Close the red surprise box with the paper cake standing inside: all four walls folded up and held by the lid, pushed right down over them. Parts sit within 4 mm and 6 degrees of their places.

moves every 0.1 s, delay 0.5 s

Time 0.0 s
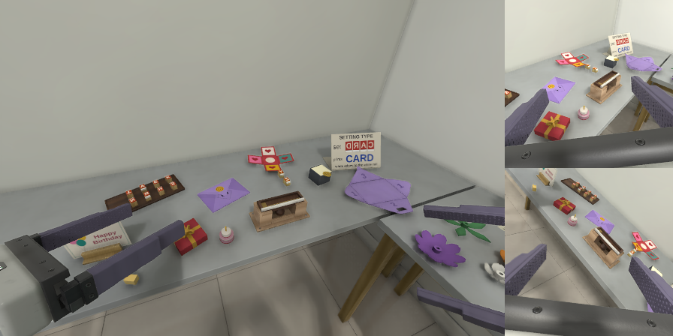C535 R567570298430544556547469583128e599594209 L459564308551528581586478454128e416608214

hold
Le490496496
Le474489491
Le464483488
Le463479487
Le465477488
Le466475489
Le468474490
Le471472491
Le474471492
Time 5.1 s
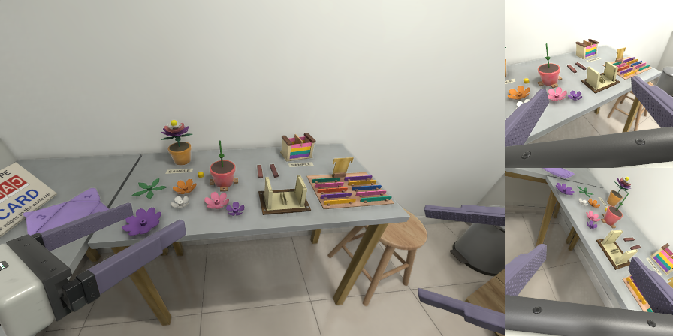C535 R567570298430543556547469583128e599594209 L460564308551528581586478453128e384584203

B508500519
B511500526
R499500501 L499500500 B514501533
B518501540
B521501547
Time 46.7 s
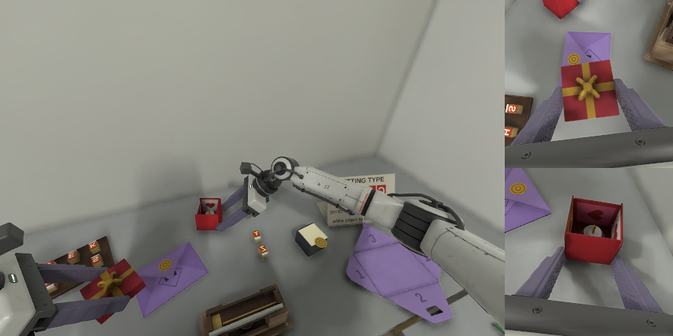C535 R475625360431572500500500600072e578573310 L436602300534582546581499441075e377572208

L522499546500485500500
L521499545501486500500
L520500544501487500500
L519502542501488500500
L518504538501490500500
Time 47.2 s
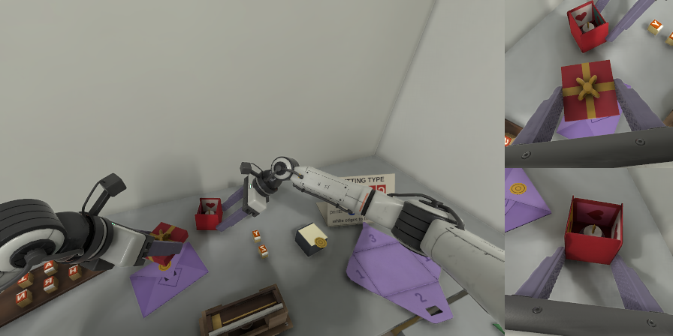C535 R475625360431572500500500600072e578573311 L451601325519582554595500468075e393580238

L514509531501494500500
L510512524e516493511
L506511515e506493506
L503507508500500499500e500494503
L501504503e499497501
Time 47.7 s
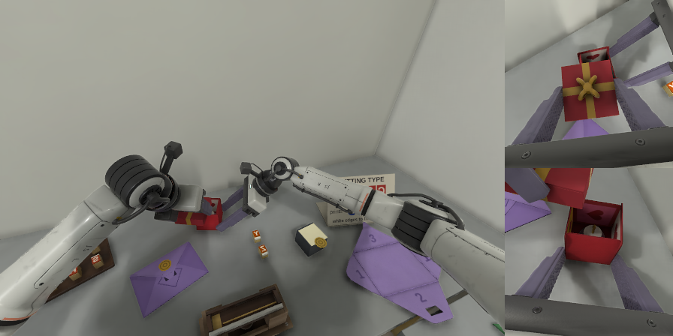C535 R475625360431572500500500600072e578573311 L462601349504582557600500494075e414576260

hold
hold
hold
hold
L499502501
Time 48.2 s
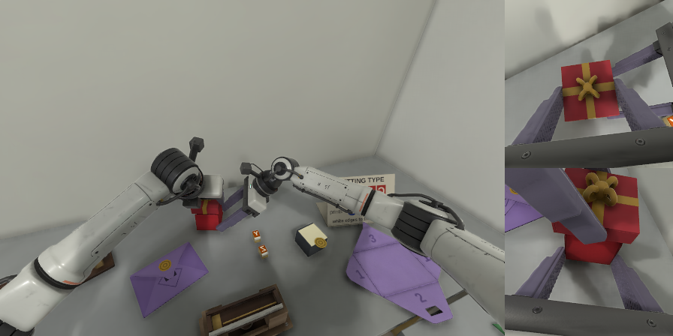C535 R475625360431572500500500600072e578573311 L467605361500582557600500500075e422571266

L499505501
L499508500
L499510500500499500500
L499512500
L501512500
L500509500
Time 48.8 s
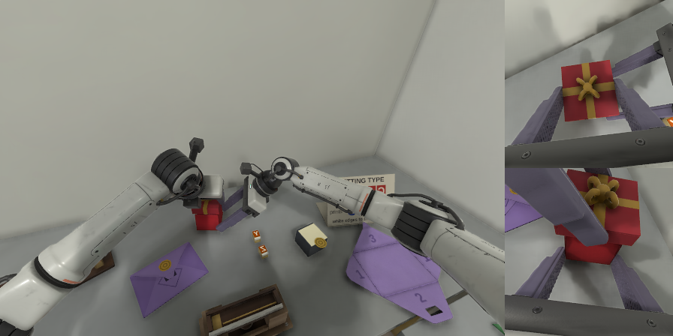C535 R475625360431572500500500600072e578573310 L467606361501582557600500499075e422571266

R500500500500500500510 L500505500
L500503500
hold
hold
hold
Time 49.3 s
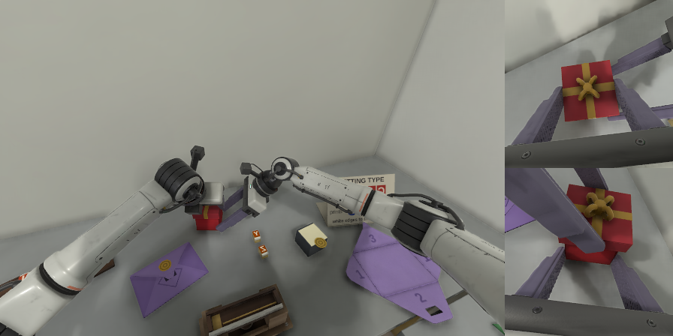C535 R475625360431572500500500600072e578573310 L467611361500582557600500500075e422574265

hold
R500500500
R503500500
R507499500 L500500500500500500507
R513498500 L500501500
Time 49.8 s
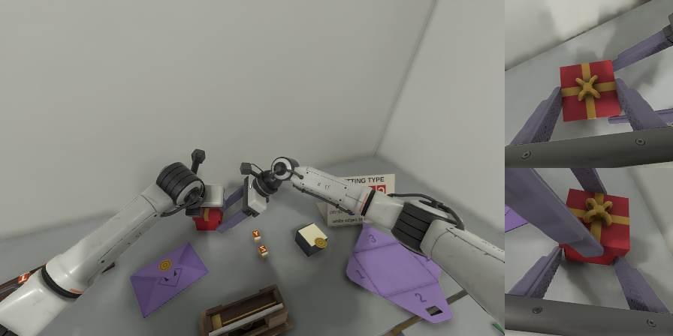C535 R475625360431572500500500600082e578573310 L467613361500582557600500500079e422574265

R516498500 L500502500
R514498500 L500502500500500500507
R509499500
R504500500 L500502500500500500500
hold
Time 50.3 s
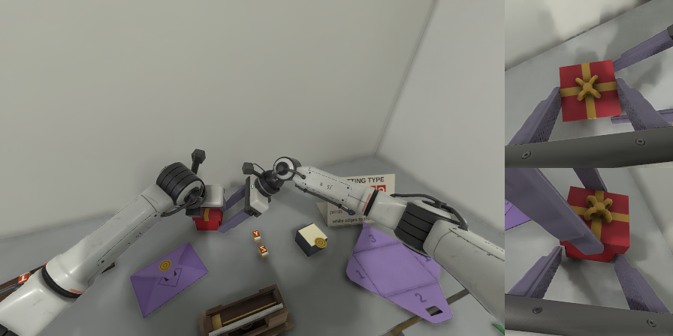C535 R477625360430572500500500600082e579573310 L467613361500582557600500500081e422574265

hold
L499501500500500500518
hold
L500500500
hold
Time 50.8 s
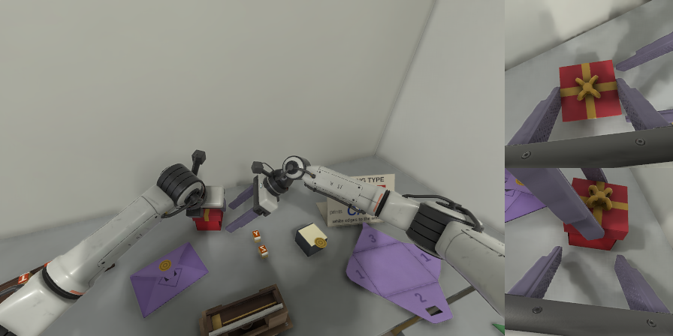C535 R482624360430572500500500600082e584573309 L467613361500582558600500500081e422575265

R501499500
R503497500 L500496499
R506494500 L500491497
R512486500 L500482493
R517478500 L500474489
R522470500 L500469483
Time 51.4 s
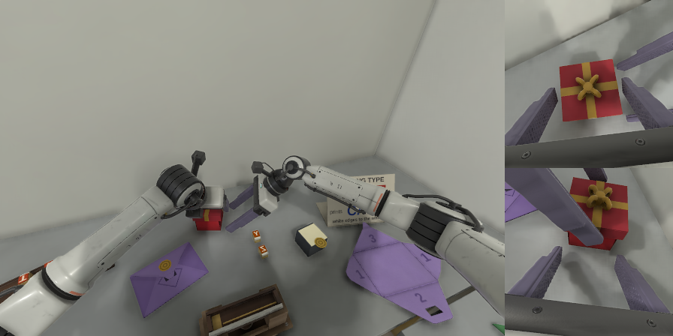C535 R482624360431572500500500600082e584573309 L467614361500582558600500500099e422575264

R524465500 L500469476
R524464500 L499471472
R522465500 L500474472e487491499
R515475500 L500483479499500500500e488489500
R508486500 L500491488e492490501
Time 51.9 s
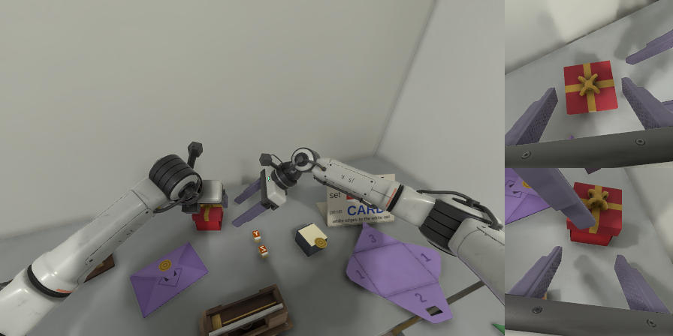C535 R489617360431572500500500600082e589570308 L467604357500581558600500500099e420573265

R503495500 L500496495
R501499500
hold
hold
hold
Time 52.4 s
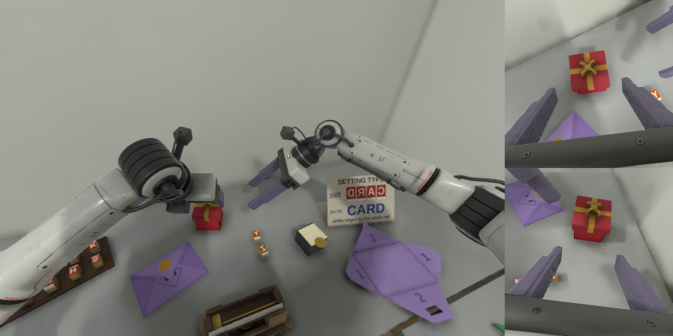C535 R499599360430572500500499600082e598562307 L467591344500582558600500500099e413568264

hold
hold
hold
hold
hold
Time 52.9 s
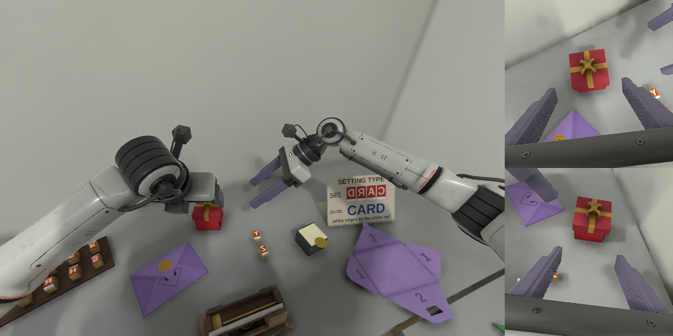C535 R500599360431572500500500600082e599561307 L467591343500582557600500500099e412567264

hold
hold
hold
hold
hold
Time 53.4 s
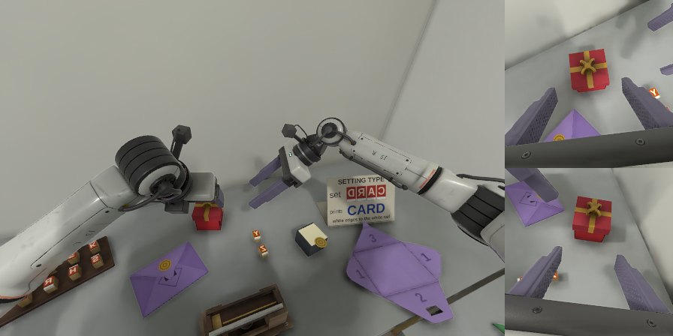C535 R500599360431572500500500600082e599561307 L467591343500582557600500500099e412567264

done
